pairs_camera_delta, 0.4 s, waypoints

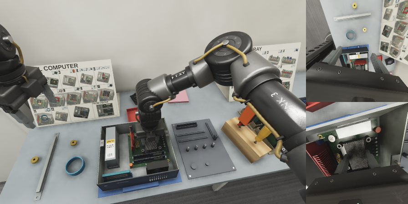R -12 174 667, 0 68 73, 98 -13 12, 49. L -330 27 443, 0 68 73, 18 -72 67, 87. Base. Head -3 47. Camera 649, 0 -68 -73

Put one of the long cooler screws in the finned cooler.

R: position x=+0 y=-1 z=-2 grip=+14 | L: position x=+0 y=+0 z=+0 | base forward=+0 left=+0 turn_left=+0.0 | head pan=+0.2 tilt=+0.1
